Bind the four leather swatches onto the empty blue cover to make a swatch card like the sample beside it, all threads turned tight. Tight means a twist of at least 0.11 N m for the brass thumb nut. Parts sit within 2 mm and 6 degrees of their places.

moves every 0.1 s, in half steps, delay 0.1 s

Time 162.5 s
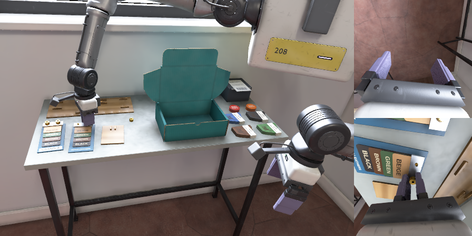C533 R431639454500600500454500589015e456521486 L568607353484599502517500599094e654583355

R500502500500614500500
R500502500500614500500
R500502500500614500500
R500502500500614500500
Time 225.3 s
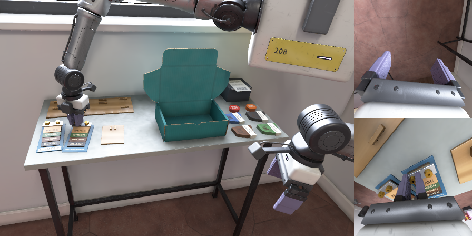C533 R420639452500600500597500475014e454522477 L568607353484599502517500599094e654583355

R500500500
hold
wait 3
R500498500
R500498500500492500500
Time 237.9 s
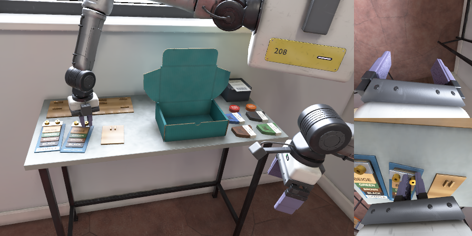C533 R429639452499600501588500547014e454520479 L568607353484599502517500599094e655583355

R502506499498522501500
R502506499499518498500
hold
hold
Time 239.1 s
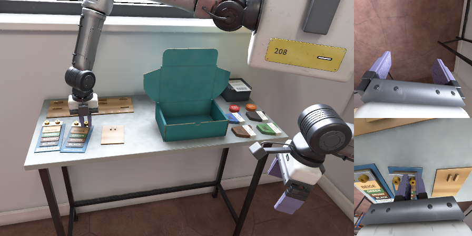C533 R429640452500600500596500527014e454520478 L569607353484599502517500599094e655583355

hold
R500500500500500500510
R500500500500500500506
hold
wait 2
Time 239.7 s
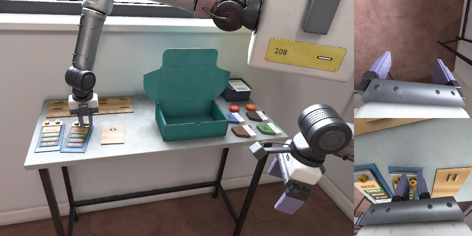C533 R429639452500600500596500527024e454520478 L568607353484599502517500599094e655583355

hold
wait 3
R500496500
R499494498500494500500
R499494498500458500500
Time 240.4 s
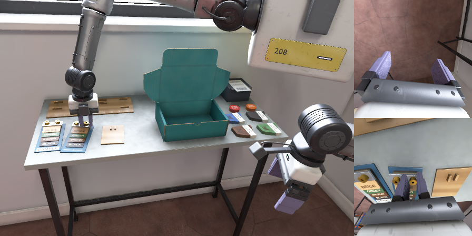C533 R429639452500600500596500527020e454519478 L569607353484599502517500599094e655583355

R500498500500418500500
R500500500500398500500
R500502500500402500500
R500500500500438500500
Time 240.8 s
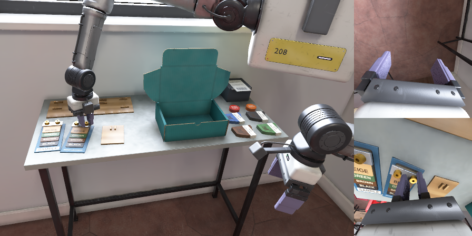C533 R429638452500600500565500576020e454520480 L569607353484599502517500599094e655583355

R498500501500476500500
hold
R500500500500500500480
hold
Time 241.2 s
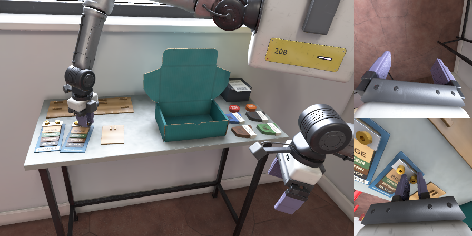C533 R429639452500600500549500587020e455520481 L568607353484599502517500599094e655583355

hold
hold
hold
hold
R500502500
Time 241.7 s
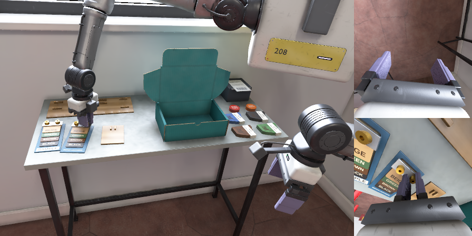C533 R429639452500600500549500587014e455520481 L568607353484599502517500599094e655583355

R500506500
R500512500500504500500
R500514500500520500500
R500512500500534500500
R502510499500528500500
hold
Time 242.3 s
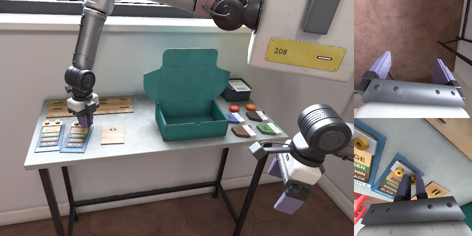C533 R429639452500600500562500579015e454521480 L568607354484599502517500599094e655583355

hold
hold
R503508501500512500500
R503508501500522500500
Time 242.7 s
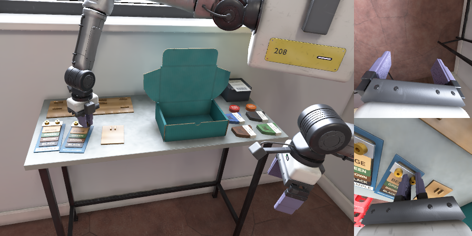C533 R429639452500600500564500577014e454521480 L568607353484599502517500599094e655583355

R503508501500518500500
hold
hold
R503508501499514498500
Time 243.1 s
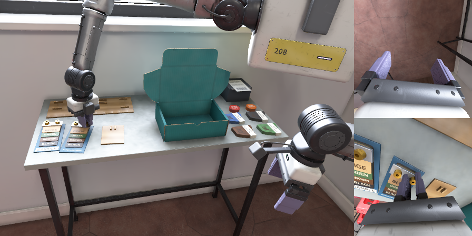C533 R429639452499600500571500570014e454521480 L568607353484599502517500599094e655583355

R503508501500522500500
R503508501500518500500
hold
hold
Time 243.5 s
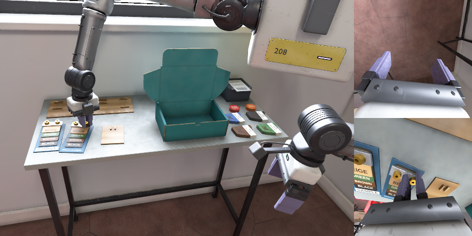C533 R429639452499600500578500563015e454521480 L568607353484599502517500599094e655583355

R503508501500512500500
R503508501500522500500
R503506501500518500500
hold
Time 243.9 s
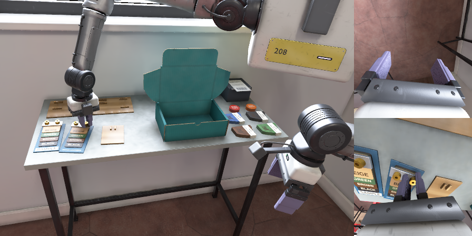C533 R429639452500600500583500556015e454521480 L568607353484599502517500599094e655583355

hold
R500500500500500500500
hold
hold
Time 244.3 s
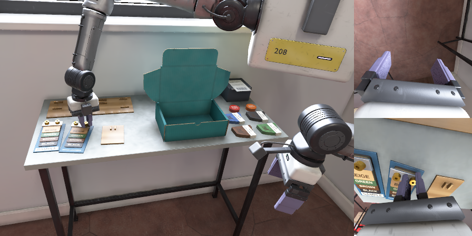C533 R429640452499600500584500554015e454521480 L569607353484599502517500599094e655583355

R502500499 L500500500
R502500499500500500510
R502500499500500500506
hold
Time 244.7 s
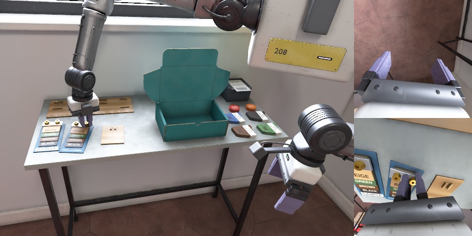C533 R429640452499600500584500554015e454521480 L568607353484599502517500599094e655583355

hold
hold
hold
hold
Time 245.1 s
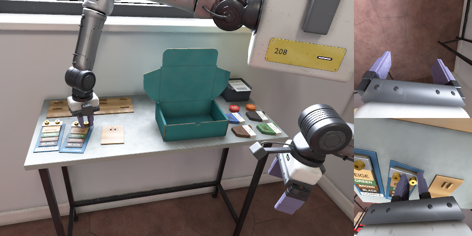C533 R429639452499600500584500554021e454521480 L569607353484599502517500599094e655583355

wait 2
R501492502
R501482502500500500539
R498472501499500503500
R497462499498500505500
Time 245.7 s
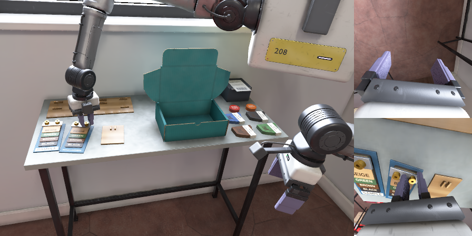C533 R429638452499600500584500554021e454519479 L569607353484599502517500599094e655583355

R499446498499500509500
R497432499500500511500
R496424500499500513500
R497422499498500516500
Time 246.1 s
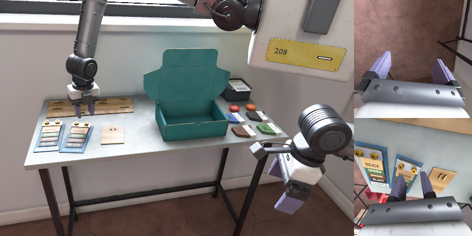C533 R429627452493600500584506554039e456506476 L569607353484599502517500599094e655583355

R500430500499500513500
R500444500498500512500
R498462501499500507500
R498476501500500504500
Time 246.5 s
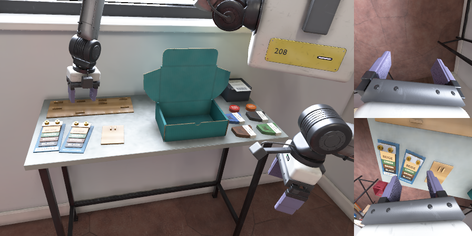C533 R428611452482598498583516554060e463488468 L569607353484599502517500599094e655583355

hold
hold
hold
R500500500
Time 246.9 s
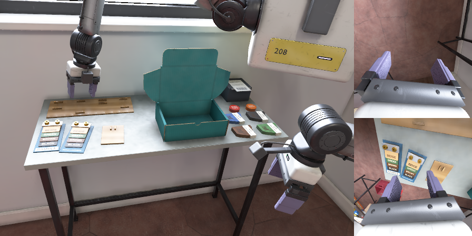C533 R428609452481598498583517554060e463487467 L569607353484599502517500599094e655583355

hold
hold
hold
hold
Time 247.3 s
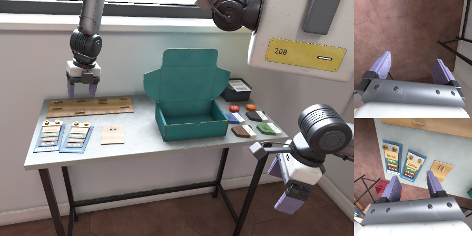C533 R428608452481598498583517554060e463487467 L569607353484599502517500599094e655583355

hold
hold
hold
hold
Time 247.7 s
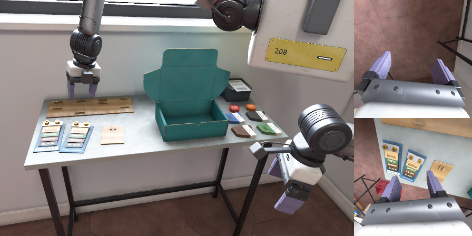C533 R428609452481598498583517554060e463487467 L569607353484599502517500599094e655583355

done
